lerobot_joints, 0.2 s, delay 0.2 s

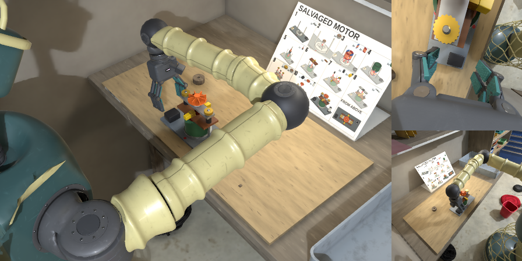R joints 98 23 87 104 -81 -100 -170, 655 34 102, -7 -20 -98, -95 32 0, 80. Torso joints 592. Base. Camera -227 -681 1068, 58 41 -70, 55 -83 -3
{"j1.pos": 97.5, "j2.pos": 22.6, "j3.pos": 86.7, "j4.pos": 103.9, "j5.pos": -81.3, "j6.pos": -100.1, "j7.pos": -170.0, "grip.pos": 72, "t1.pos": 591.7, "forward.pos": 0.0, "left.pos": 0.0, "turn_left.pos": 0.0}

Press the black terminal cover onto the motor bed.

{"j1.pos": 104.4, "j2.pos": 23.7, "j3.pos": 87.8, "j4.pos": 103.4, "j5.pos": -74.6, "j6.pos": -102.6, "j7.pos": -170.5, "grip.pos": 72, "t1.pos": 590.6, "forward.pos": 0.1, "left.pos": 0.0, "turn_left.pos": 0.0}
